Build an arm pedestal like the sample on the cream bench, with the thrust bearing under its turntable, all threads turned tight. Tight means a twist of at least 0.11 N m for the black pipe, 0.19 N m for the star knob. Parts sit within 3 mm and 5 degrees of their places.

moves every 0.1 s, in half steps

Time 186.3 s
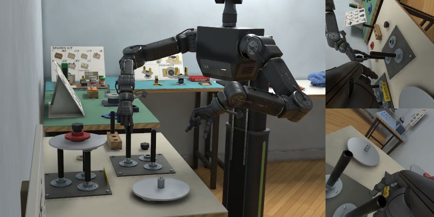C512 R467621709500600500504500400008t502526605i527554606m506538558r492534552l482534547e467558804 L532610660454582465560500420061t513511603i513411604m505463563r492466556l482467550e630588686

Rt504510499i496491498
Rt508510499i493490498
Rt509507499
Rt509506499i496493498
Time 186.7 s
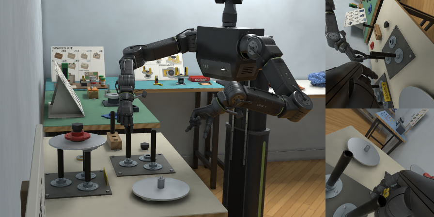C512 R467621709500600500504500400001t503530605i524549606m506538558r492534552l482534547e467558804 L532610661454582465560500420061t513511603i513411604m505463563r492466556l482467550e630588686

Rt509506499i495493497
Rt510507498
Rt510508497i494493496
Rt511508497i494492496
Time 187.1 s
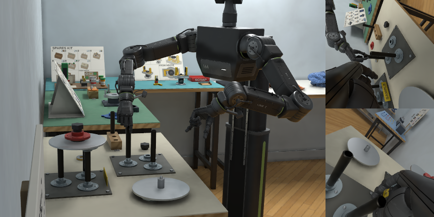C512 R467621709500600500504500400005t506527605i521552606m506538558r492534552l482534547e467558804 L532610660454582465560500420061t513511603i513411604m505463563r492466556l482467550e630588686

Rt510509497i494491497
Rt510510497
Ri498489497
Rt504500500i498500500
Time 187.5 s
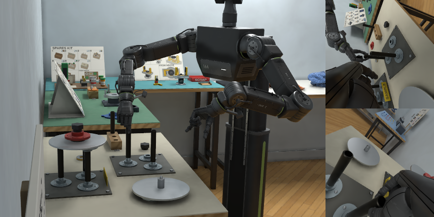C512 R467621709500600500504500400008t514525605i514554606m506538558r492534552l482534547e467558804 L532610660454582465560500420061t513511603i513411604m505463563r492466556l482467550e630588686

Rt502497500i498503500
Rt501496499i498504499
R502500504t497497499i502503499
Rt491499500i508500500
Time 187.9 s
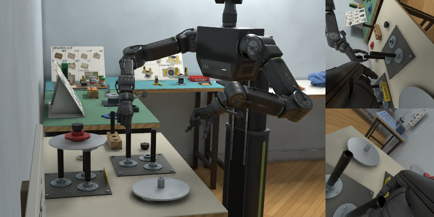C512 R467621709500600500504500400013t516522604i513558605m506538558r492534552l482534547e467558804 L532610660454582465560500420061t513511603i513411604m505463563r492466556l482467550e630588686

Rt486504500i513496500
Rt487507500i513493500
Rt493508500i506493500
Rt502509500i499492499
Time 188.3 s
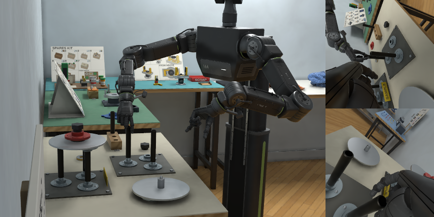C512 R467621709500600500504500400005t500527605i528552606m506538558r492534552l482534547e467558804 L532610660454582465560500420061t513511603i513411604m505463563r492466556l482467550e630588686

Rt508510499i494490498
Rt509510498i494490497
Rt508505499i495493498
Rt509505499i495494497
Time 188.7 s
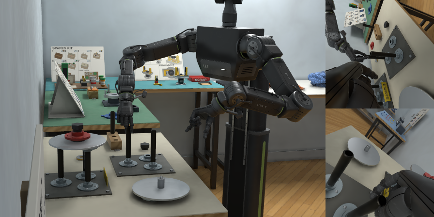C512 R467622710500600500504500400000t503531604i525549606m506538558r492534552l482534547e467558804 L532610661454582465560500420061t513511603i513411604m505463563r492466556l482467550e630588686

Rt510505499i495494497
Rt510506498i494493497
Rt511508497i494493497
Rt511509497i494492497
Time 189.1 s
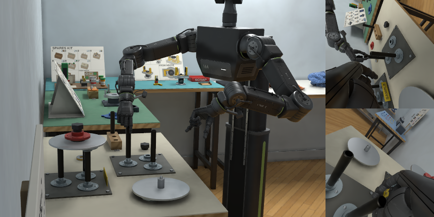C512 R467622709500600500504500400006t507527605i520552606m506538558r492534552l482534547e467558804 L532610660454582465560500420061t513511603i513411604m505463563r492466556l482467550e630588686

Rt510510497i495491497
hold
Rt507511497
Rt503498499i498501499
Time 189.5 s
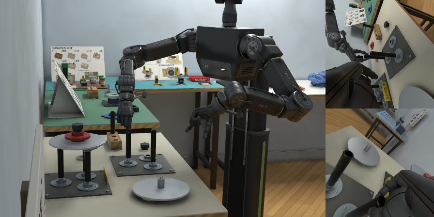C512 R467622709500600500504500400008t515526605i514554606m506538558r492534552l482534547e467558804 L532610660454582465560500420061t513511603i513411604m505463563r492466556l482467550e630588686

Rt502496499i498504499
Rt499496500i500504500
Rt493498500i506502500
Rt488502500i512498500
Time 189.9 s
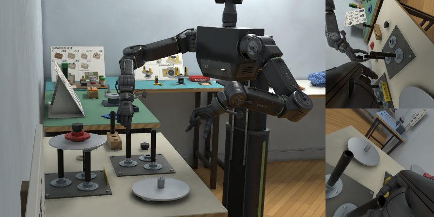C512 R467621709500600500504500400014t514522605i514558606m506538558r492534552l482534547e467558804 L532610661454582465560500420061t513511603i513411604m505463563r492466556l482467550e630588686

Rt486506500i513494500
Rt491507500i509493500
Rt498508499i501492499
Rt505510499i495490498
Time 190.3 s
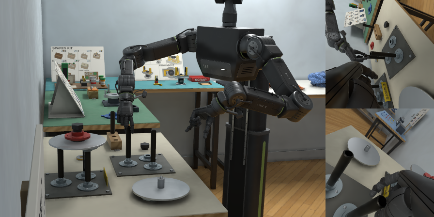C512 R467622709500600500504500400003t501529604i527551605m506538558r492534552l482534547e467558804 L532610660454582465560500420061t513511603i513411604m505463563r492466556l482467550e630588686

Rt508510499i493489498
Rt509507499i495493498
Rt509506499
Rt510506499i496494497
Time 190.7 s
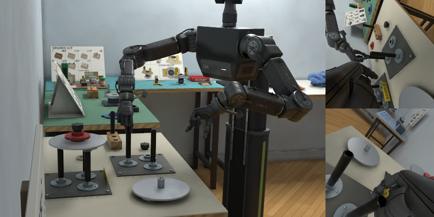C512 R467621709500600500504500400001t503529605i524549606m506538558r492534552l482534547e467558804 L532610661454582465560500420061t513511603i513411604m505463563r492466556l482467550e630588686

Rt510507498i495493497
Rt510508498i494493497
Rt511509497i494492497
Rt510510497i494491497
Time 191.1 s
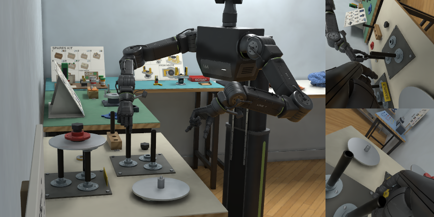C512 R467621709500600500504500400006t508526605i519552606m506538558r492534552l482534547e467558804 L532610660454582465560500420061t513511603i513411604m505463563r492466556l482467550e630588686

Rt509511496
hold
Rt503500499i498501499
Rt501496499i498504499
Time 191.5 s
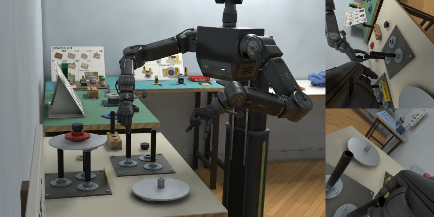C512 R467621709500600500504500400008t516525605i514554606m506538558r492534552l482534547e467558804 L532610660454582465560500420061t513511603i513411604m505463563r492466556l482467550e630588686

Rt500496500
Rt496497500i503502500
Rt490500500i510500500
Rt486504500i513496500
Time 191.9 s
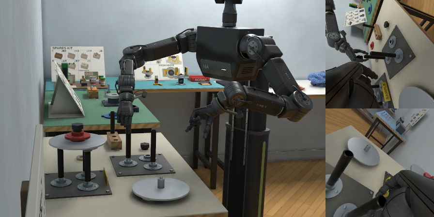C512 R467622709500600500504500400013t512522604i517558605m506538558r492534552l482534547e467558804 L532610661454582465560500420061t513511603i513411604m505463563r492466556l482467550e630588686

Rt487507500i511494500
R501500502t495508500i505493500
Rt503509500i498491499
Rt509510499i494489498
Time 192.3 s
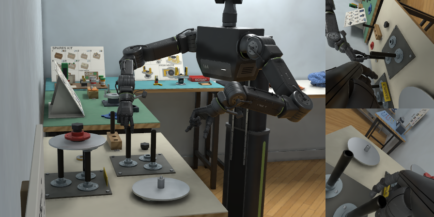C512 R467622709500600500504500400001t501530605i526549605m506538558r492534552l482534547e467558804 L532610660454582465560500420061t513511603i513411604m505463563r492466556l482467550e630588686

Rt510507500i494492498
Rt509506499
Rt509506499i495493497
Rt510507498i495493497
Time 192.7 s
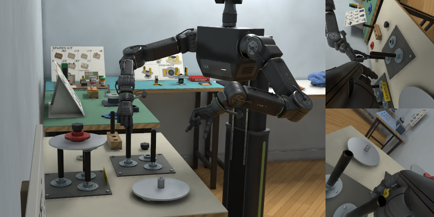C512 R467622709500600500504500400002t504529605i524550606m506538558r492534552l482534547e467558804 L532610661454582465560500420061t513511603i513411604m505463563r492466556l482467550e630588686

Rt510507497i494493496
Rt511508497i494493496
Rt511509497i495491497
Ri496490497
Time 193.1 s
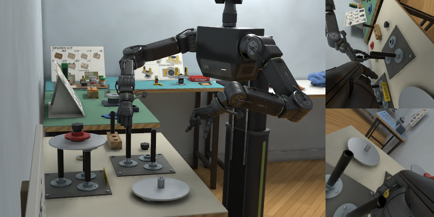C512 R467622709500600500504500400007t510526605i518553606m506538558r492534552l482534547e467558804 L532610660454582465560500420061t513511603i513411604m505463563r492466556l482467550e630588686

Rt508511497i497490497
Rt504500500i496500500
Rt503498500i498502500
Rt502496499i499504499
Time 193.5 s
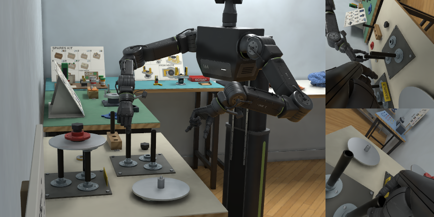C512 R467622709500600500504500400010t515524605i513556606m506538558r492534552l482534547e467558804 L532610660454582465560500420061t513511603i513411604m505463563r492466556l482467550e630588686

Rt499497499i502503499
Rt492499500i507501500
Rt487503500i512497500
Rt486506500i513494500
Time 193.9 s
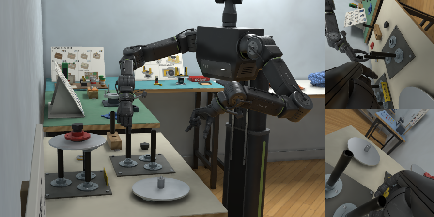C512 R467622709500600500504500400012t508522605i520557606m506538558r492534552l482534547e467558804 L532610660454582465560500420061t513511603i513411604m505463563r492466556l482467550e630588686

Rt492507500i507493500
Rt500508499i500492499
Rt507510499i495490498
Rt509510498i494490497
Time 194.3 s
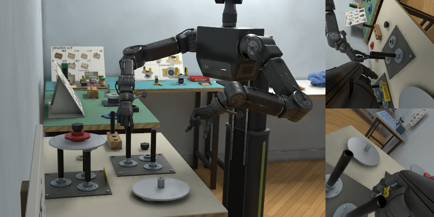C512 R467622709500600500504500400001t502530604i526548605m506538558r492534552l482534547e467558804 L532610661454582465560500420061t513511603i513411604m505463563r492466556l482467550e630588686

Rt509507499i495493498
Rt509506499i495494498
Rt509506499i494494498
Rt510507498i494493497
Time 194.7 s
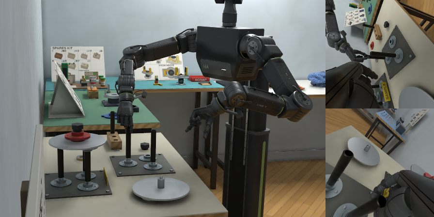C512 R467622709500600500504500400003t504528605i523550606m506538558r492534552l482534547e467558804 L532610661454582465560500420061t513511603i513411604m505463563r492466556l482467550e630588686

Rt511508497i494493496
Rt511509497i495492496
Rt510510497i495491497
Rt509511497i496490497
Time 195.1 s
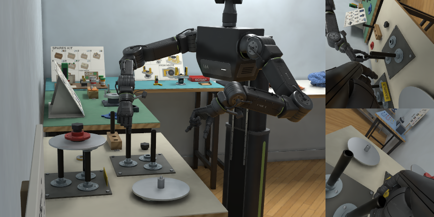C512 R467622709500600500504500400007t511526605i517554606m506538558r492534552l482534547e467558804 L532610660454582465560500420061t513511603i513411604m505463563r492466556l482467550e630588686

hold
Rt503499500i498501500
Rt502496500i499504500
Rt500496500i500504500
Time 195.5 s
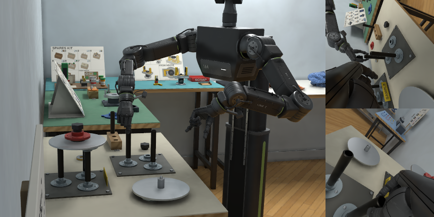C512 R467622709500600500504500400010t516524605i513556606m506538558r492534552l482534547e467558804 L532610660454582465560500420061t513511603i513411604m505463563r492466556l482467550e630588686

Rt495497499i505502499
Rt489501500i511499500
Rt486505500i513495500
Rt489508500i509493500
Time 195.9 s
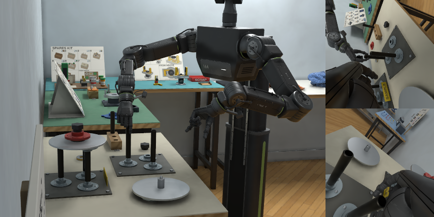C512 R467622709500600500504500400011t506523605i523556606m506538558r492534552l482534547e467558804 L532610660454582465560500420061t513511603i513411604m505463563r492466556l482467550e630588686

Rt497508499i503492499
Rt504510499i497491498
Rt508510498i494490497
Rt510507499i495493498
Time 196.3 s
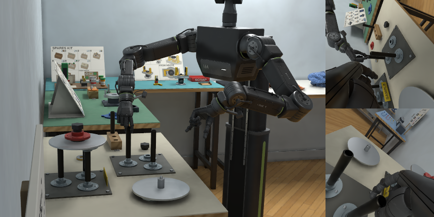C512 R467622709500600500504500400000t502530605i525548605m506538558r492534552l482534547e467558804 L532610661454582465560500420061t513511603i513411604m505463563r492466556l482467550e630588686

hold
Ri495493498
Rt509507498i494493497
Rt511507498i494493497
